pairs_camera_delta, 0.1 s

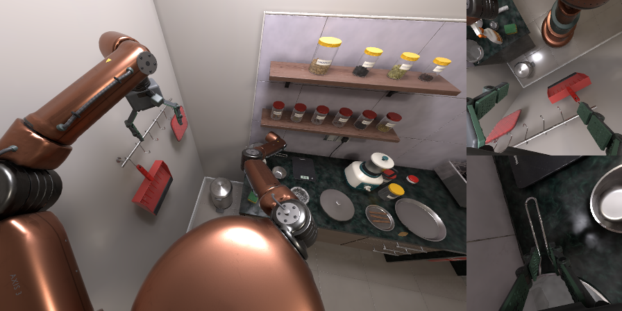R 331 -14 1278, 26 38 89, -19 92 -34, 24. L -273 -93 595, 0 61 79, -82 46 -35, 138. Camera 1076, 0 -61 -79

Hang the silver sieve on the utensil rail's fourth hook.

R: position x=+0 y=-6 z=-9 rotation rx=-0.1 ry=+0.0 rz=+0.2 grip=-24 | L: position x=+0 y=+0 z=+0
